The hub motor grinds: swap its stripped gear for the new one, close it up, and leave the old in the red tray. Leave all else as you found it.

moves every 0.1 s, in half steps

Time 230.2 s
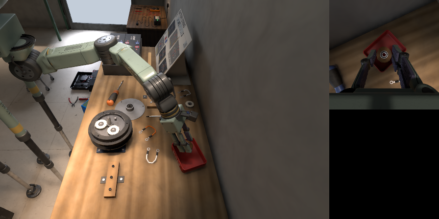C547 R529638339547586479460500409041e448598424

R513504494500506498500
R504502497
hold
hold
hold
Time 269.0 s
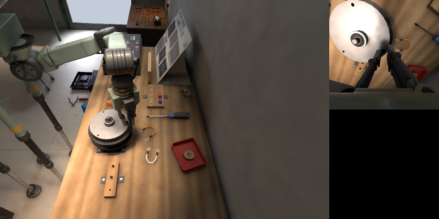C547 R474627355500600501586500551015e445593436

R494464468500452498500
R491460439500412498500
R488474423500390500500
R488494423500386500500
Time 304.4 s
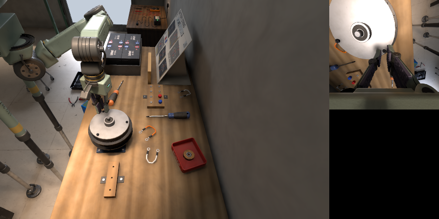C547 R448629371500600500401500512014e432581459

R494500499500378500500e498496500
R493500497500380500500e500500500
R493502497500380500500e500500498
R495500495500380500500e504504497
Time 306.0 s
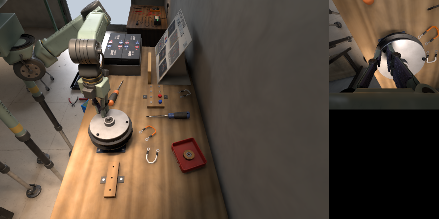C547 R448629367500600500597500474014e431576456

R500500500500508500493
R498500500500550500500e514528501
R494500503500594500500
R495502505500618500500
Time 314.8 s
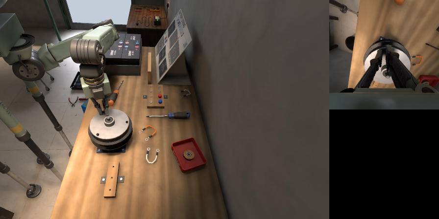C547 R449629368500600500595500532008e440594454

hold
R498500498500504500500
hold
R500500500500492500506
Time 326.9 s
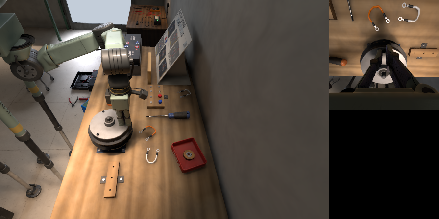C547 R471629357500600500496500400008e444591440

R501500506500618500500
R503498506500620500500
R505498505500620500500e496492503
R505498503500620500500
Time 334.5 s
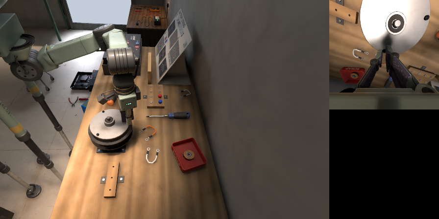C547 R474629357500600500472500596008e444592439

R501502492500624498500
R499502494500622500500
R497502494500618500500e499494496
R495502495500620500500
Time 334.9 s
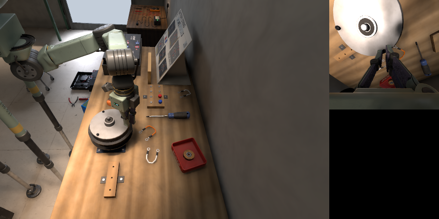C547 R474629356500600500558500581008e444591438

R495502495500614500500e502504498
R495502497500570500500
R498502498500526500500
hold
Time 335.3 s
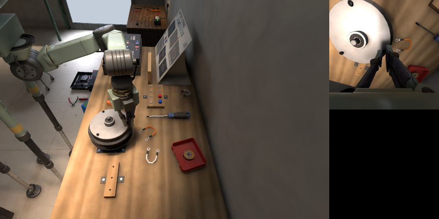C547 R474629355500600500587500550008e444592438

hold
R500502502500450500506
R503502504500400500500
R503502506500380500500
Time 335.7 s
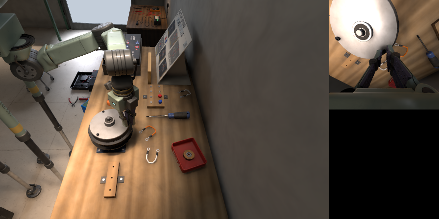C547 R474629356500600500555500583014e444590438

R503502508500376500500
R503500506498380500500
R501500506498380500500
R499500506500378500500
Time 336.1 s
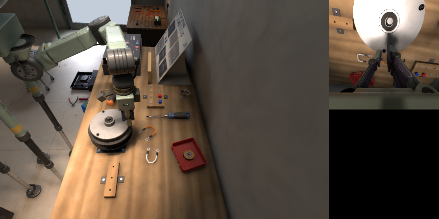C547 R474629357500600500469500595014e441584440

R497500505500378502500e491482506
R497500505500380500500e497494505
R495500505500380500500e495494507
R494500503500378500500e499500504
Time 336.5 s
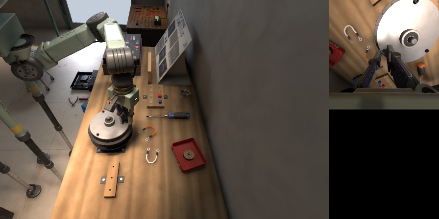C547 R473629358500600500407500536014e440581441

R494500501500380500500
R494500499500380500500e501502504
R494500499500378500500
R495502497498378500500e502508502
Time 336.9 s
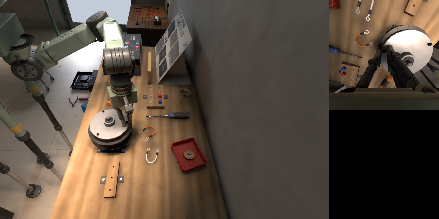C547 R472629358500600500414500449014e439581441

R495500497500378500500e500504500
R495500495500380500500e506510497
R497500494500378500500
R499502494500380500500e501500496
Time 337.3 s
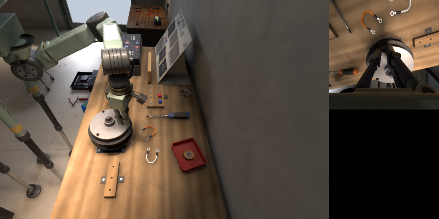C547 R471629357500600500485500401014e440581441

R501500494500378500500e501500494
R503500493498380500500e505508493
R503500493500378500500e503502493
R503500495500378500500e503500493
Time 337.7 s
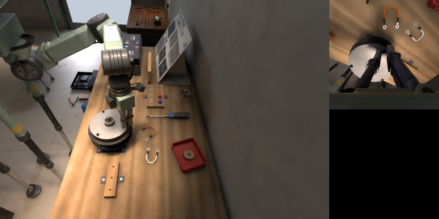C547 R472629356500600500568500427014e440582440

R503500495500378500500e501500496
R506502497500380500500
R506500499500386502500
R504500499498428500500
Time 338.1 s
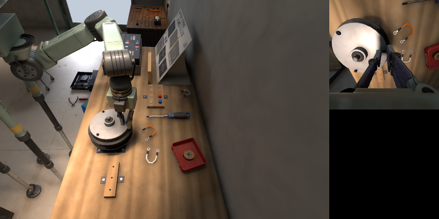C547 R473629355500600500600500500014e439579438

R502500500500472500500
R500500500500496500500
hold
R500500500500510500493
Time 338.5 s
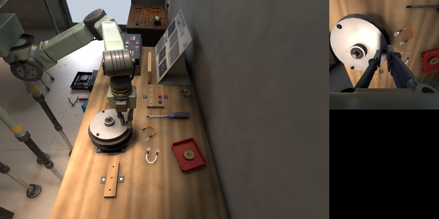C547 R473629355500600500600500505014e439578438

R498500500500550500500
R496502501500594500500
R494502503500616500500e515536505
R494502503500620500500
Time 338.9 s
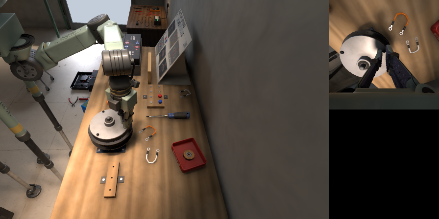C547 R472629355500600500581500441008e441583439

R495502505500622500497
R497502505500622500500
R497502507500624500500
R499500506500622500500
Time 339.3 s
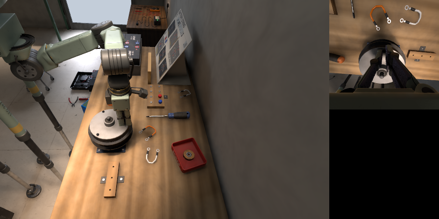C547 R471629357500600500503500400008e443589440

R501500506500620500500e501510506
R501502506500620500500
R503500506500622500500e499500504
R505500505500624500500e498494502
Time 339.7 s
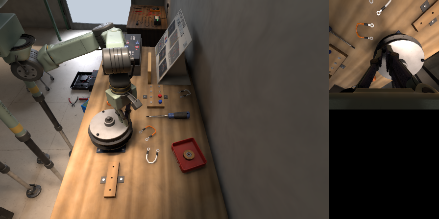C547 R472629358500600499425500434008e443591441

R505500503500620500500
R507500503500622500500e502502498
R506500501500622500500e500496498
R506500499500622498500
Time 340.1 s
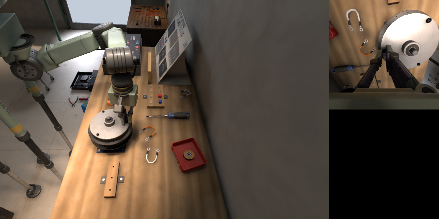C547 R473629358500600499402500518008e443591441

R506500497500620498500e501498494
R506500497500620500500e499494494
R505500495500620500500
R503500493500622498500e501496494
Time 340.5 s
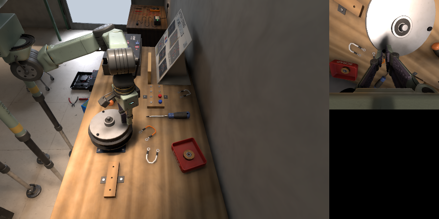C547 R474629357499600500452500588008e444592440

R501500494500622498500
R501500494500620498500e503506495
R499500494500622500500e499492494
R497500494500620500500
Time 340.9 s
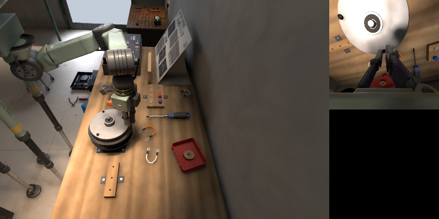C547 R474629356500600500538500592008e444591439

R497500494500620500500
R495500495500612500500
R497500496500570500500
R498500498500526500500
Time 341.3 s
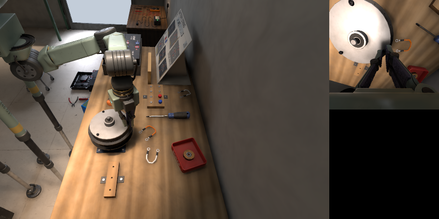C547 R474629355500600500587500550008e445594437

hold
hold
R502500502500450500506
R503500504500400500500
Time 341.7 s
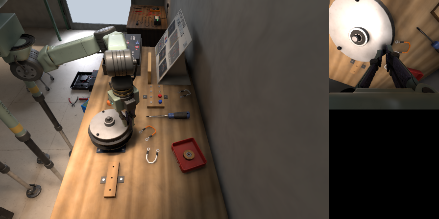C547 R474629355500600500573500569012e445593437

R503502506500378500500e488470510
R503502508498378500500
R503502508498378500500
R501502506500378500500
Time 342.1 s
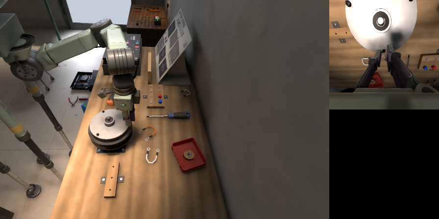C547 R474629357500600499491501600014e442587440

R497502505500380502500
R497502505500380500500
R497502505500380500500e489480508
R494502503500380500500e497494505
